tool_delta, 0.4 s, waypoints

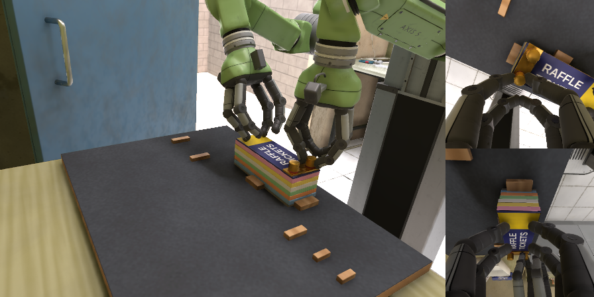R 83 236 581, 29 86 -42, 83 0 56, 25, tips 18 -21 147, 18 20 147, -18 20 147, -18 -20 147. L 168 243 503, 0 100 0, -83 0 56, 9, tips 19 12 146, 18 -13 146, -18 -5 145, -18 5 145. Base. Camera 1235, 2 43 90, 100 -6 0

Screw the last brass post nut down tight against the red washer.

R503501505500500500504t501500500i500504502m500500499r500500499 L501495500500500533491t499481490i501528485m500526484r500475485 B500500500
